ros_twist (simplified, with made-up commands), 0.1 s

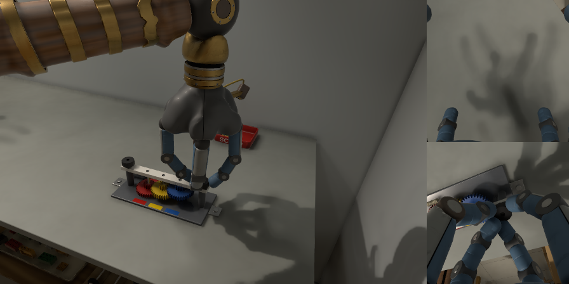R 496 -659 76, -1 1 -100, -92 -40 0, 11, tips 0 -16 178, 27 1 181, -5 14 176, -8 1 171. L 515 77 134, -13 -71 -69, -94 -12 31, 195, tips 0 110 179, 110 0 179, 0 -110 179, -110 0 179. Base. Camera 141 -797 374, 83 26 -50, 33 -94 6

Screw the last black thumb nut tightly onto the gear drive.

right_twist: {linear: {x: 0.000, y: 0.000, z: 0.000}, angular: {x: 0.00, y: 0.00, z: 0.00}}
right_gripper: {position: 0.000}
right_thumb: {thumb_x: 0.000, thumb_y: -0.041, thumb_z: 0.033}
right_index: {index_x: 0.072, index_y: 0.001, index_z: 0.059}
right_middle: {middle_x: -0.025, middle_y: 0.042, middle_z: 0.035}
right_ring: {ring_x: -0.040, ring_y: 0.005, ring_z: 0.033}
left_twist: {linear: {x: 0.000, y: 0.000, z: 0.000}, angular: {x: 0.00, y: 0.00, z: 0.00}}
left_gripper: {position: 0.195}
left_thumb: {thumb_x: 0.000, thumb_y: 0.000, thumb_z: 0.000}
left_index: {index_x: 0.000, index_y: 0.000, index_z: 0.000}
left_middle: {middle_x: 0.000, middle_y: 0.000, middle_z: 0.000}
left_ring: {ring_x: 0.000, ring_y: 0.000, ring_z: 0.000}
cmd_vel: {linear: {x: 0.000, y: 0.000}, angular: {z: 0.00}}
